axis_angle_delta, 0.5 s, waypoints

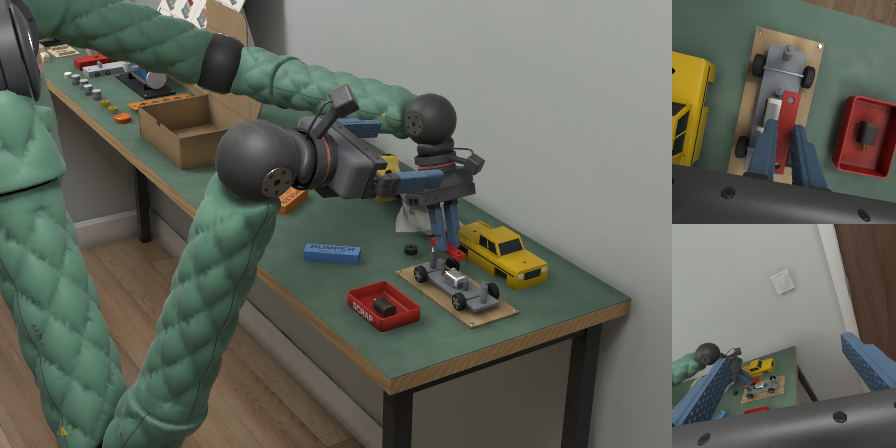R 537 -465 441, 92 33 -20, 29 -93 -21, 110. L 792 -64 95, 6 -31 -95, -98 -21 0, 15. Base. Camera 71 -1605 935, 29 85 -43, 95 -32 0

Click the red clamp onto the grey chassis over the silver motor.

right position: 0.0 0.1 0.1; rotation: -0.96 -0.04 0.29 0.1
left position: 1.3 -0.7 -2.0; rotation: -0.11 -0.96 0.24 0.3; gripper: 0.0
base: 0.0 0.0 0.0
